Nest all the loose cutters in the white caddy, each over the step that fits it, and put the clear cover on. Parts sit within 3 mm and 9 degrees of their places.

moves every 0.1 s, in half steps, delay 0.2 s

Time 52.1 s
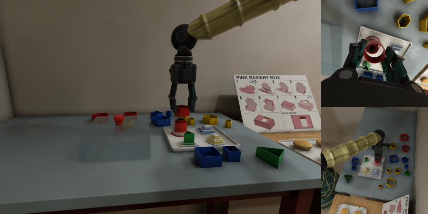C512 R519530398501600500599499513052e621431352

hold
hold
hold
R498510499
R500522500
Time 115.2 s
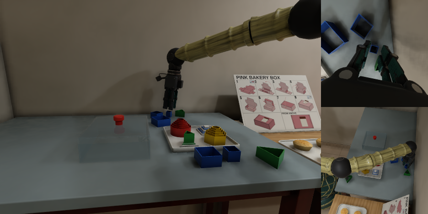C512 R511541457489599506538499592031e601463371

R496522501
R498516499
R499510497
hold
R498502499
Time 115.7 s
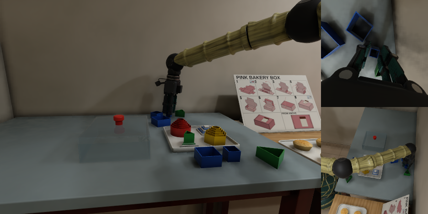C512 R511546458489599506538499592031e600465372

R500500500500500500489
hold
hold
hold
hold
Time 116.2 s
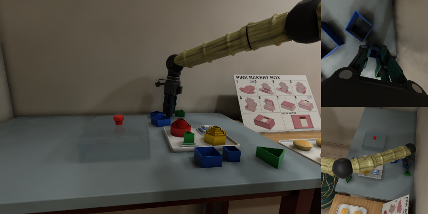C512 R511547458489599506538499592023e600465372

R498498499500500500496
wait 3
R500488500e504502499
R501474498
R502460494500504500500
R504452487500510500500
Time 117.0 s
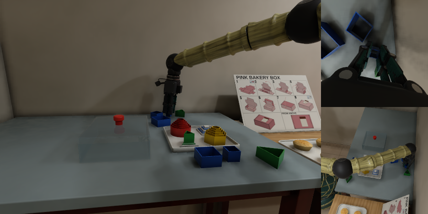C512 R511546458489599506538499592023e600465372

R517454468500518500500
R529462451500526500500e556458478
R539468433500530500500e570456473
R543474421500534500500e574452467
R541480419498536499500e568456466
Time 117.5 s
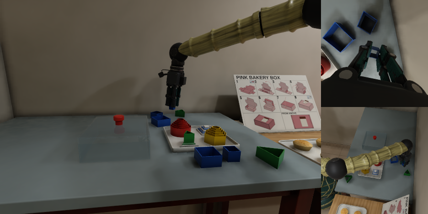C512 R515535450490599508552498585023e608457368

R540484425497534501500
R538490428498534499500
R540490431498536499500
R538490430498536499500e547470467
R538490430498536499500e546476469
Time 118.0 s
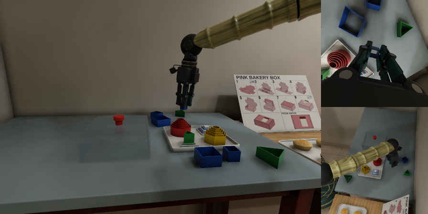C512 R526531429492599511577499564023e626445359

R538490430498536499500e545474466
R538490430498536499500e543474466
R535494432498534499500e538476466
R533496437498534499500e533480469
R526502452498530499500
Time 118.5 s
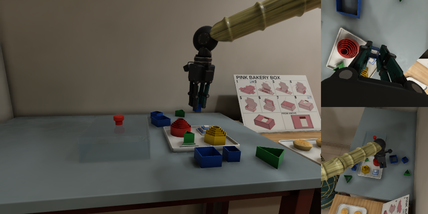C512 R537528410496599513594500535023e639437349

R520506465498526499500
R511508478498516499500
R506508489498508499500
R501504496
hold
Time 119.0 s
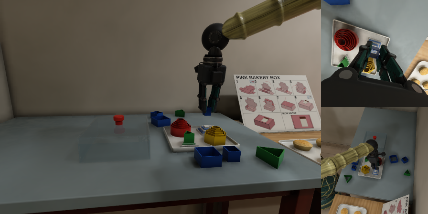C512 R543530400498599512599500513023e645433343

hold
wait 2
R500512500
R500524500
R498534499e496512511
R499536497e496514511
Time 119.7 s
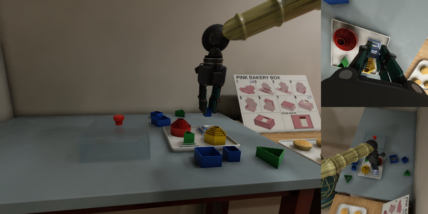C512 R543531400499599512599500513023e645433343

R501534498e497512509
R500526500e497508508
R500516500e498506506
R499510497e499504504
hold
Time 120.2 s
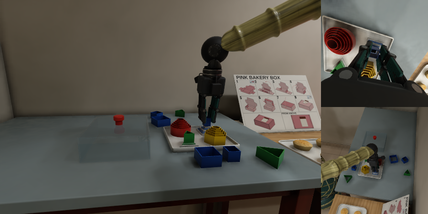C512 R543540400499599512599500513023e643436346

hold
R500500500
hold
R500500500500500500510
R500500500500500500507
hold
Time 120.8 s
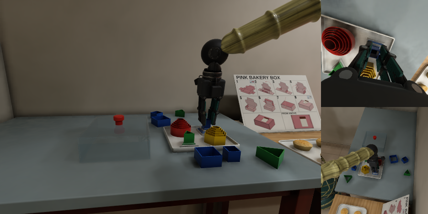C512 R543541400499599512599500513023e643437347

R498498499
R498496499
R498486499
R499472497
R501462492
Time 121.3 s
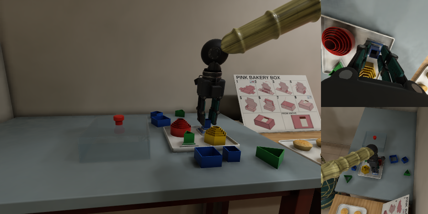C512 R543541400499599512599500513030e643436347

R502460482498500499515e513488485
R502470461498502499500e518490483
R505484439496502499500e519490481
R507494416494502498500e526490477
R508502398492504499500e526492477
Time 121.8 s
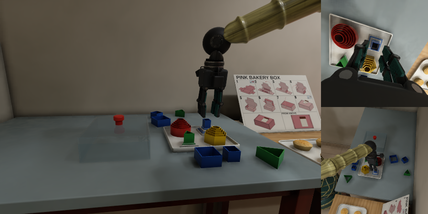C512 R543533396499599511599500512045e646433343

R511508390492504499500e527492475
R511512390492502499500e524494478
R510516400492502499500e518498485
R507520416492502499500e511500491
R504524438492502499500e504504499
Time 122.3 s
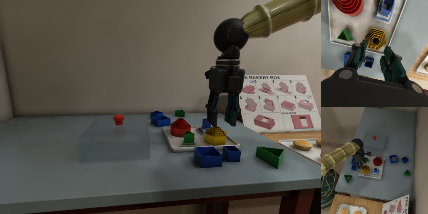C512 R546534369500600506600500510045e653431336

R504526457494502500500e498506506
R501522477496502499500e497504508
R499516489
R499508497
hold
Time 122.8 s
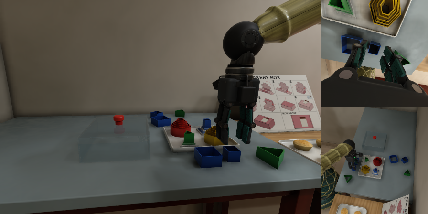C512 R548540354500600501600500508045e654431336

R500500500
hold
R498502499
R500510500
R500518500
R500524500
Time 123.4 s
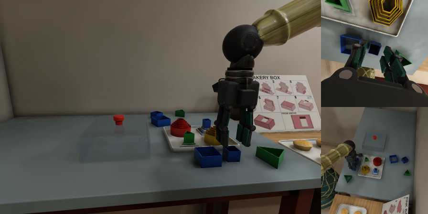C512 R548541354500600500600500508045e654432337

R500526500
R499522497
R499514497
hold
R500500500
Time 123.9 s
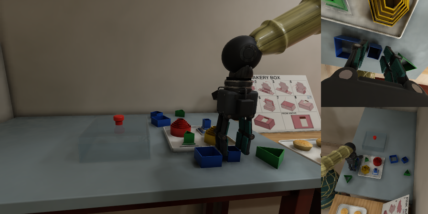C512 R548547354500600500600499508045e652433339

R500498500500500500485
hold
hold
hold
hold
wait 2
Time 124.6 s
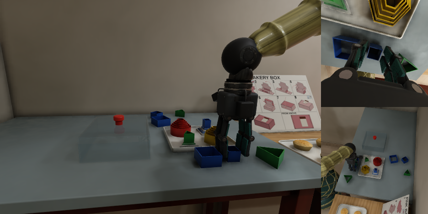C512 R548548354501600500600499508045e651433339

hold
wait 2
R500488500e509504497
R499472502
R499456510
R495444522
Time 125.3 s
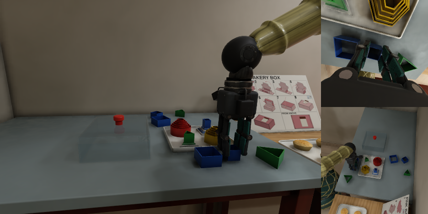C512 R548546354500600500600499508033e652433339

R493442546500498500500e507496492
R492448569e499502502
R491458590500498500500e488502511
R488468599500496500500e477502518
R488476601e472504522
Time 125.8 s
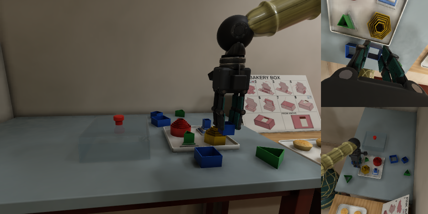C512 R546532366500600500600500509033e654431336

R488480601503498499500e469506524
R491488592503496499500
R491498577
R492506556502498501500
R496514539
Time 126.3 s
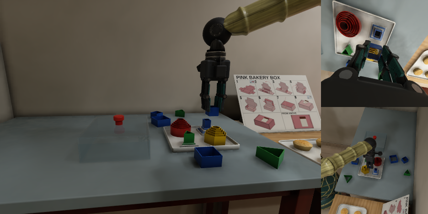C512 R544526392501600499599500512033e647433342

R498516520
R499514508e499512508
R499506502
hold
hold
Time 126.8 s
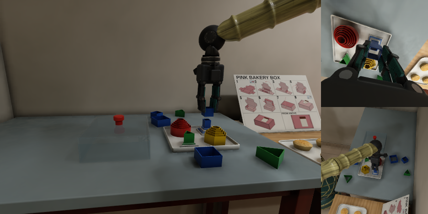C512 R543530400500600500599500513033e643435346

hold
hold
R498510499
R498520499
R500530500
R500534500
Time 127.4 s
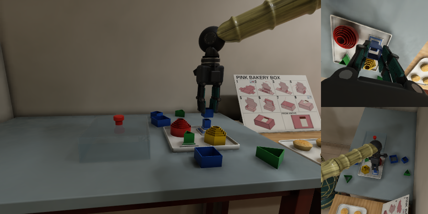C512 R543531400500600500599500513033e643435346

R500534500
R501530498
R499522497e499512508
R499516497
R500512500
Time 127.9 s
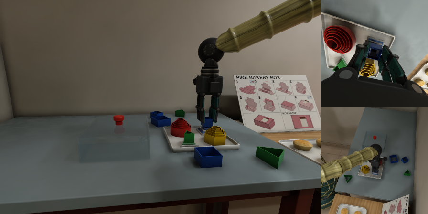C512 R543540400500600500599500513033e641437348

R500506500
hold
hold
R498500499500500500510
R498500499500500500507
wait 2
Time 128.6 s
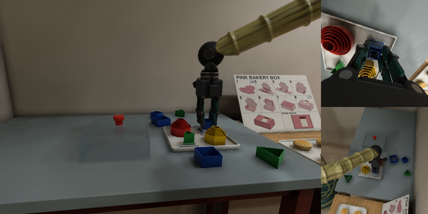C512 R543542400500600500599500512033e641439349

hold
hold
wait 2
R500492500
R500478500
R497466501500498500500
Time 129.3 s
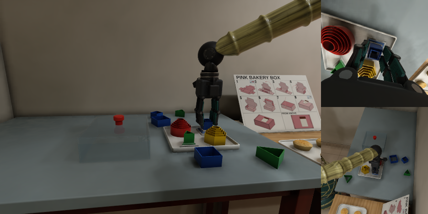C512 R543542400500600500599500513040e641439349

R492460506500494500500
R482464517500490500500e486496504
R467476536500486500500e469504517
R449488553500482500521e444508530
R436496567500478500500e424512538
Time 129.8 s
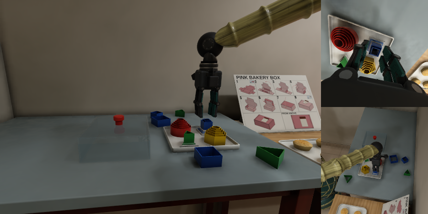C512 R541534402500600500599500517040e640436348

R426500577500476500500e414520543
R423504582500474500500e410528544
R423508582502470501500e406532543
R423508582502468501500e405536538
R421506581502470501500e404542536
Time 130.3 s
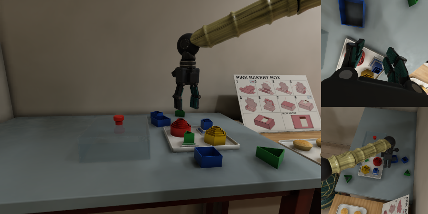C512 R524532420500600499593500537061e620441358

R423508580502472501500e403546531
R429512576502472501500e407548526
R438516566502476501500e415548521
R451520553504478501500e432542515
R467522537504482501500e452534512
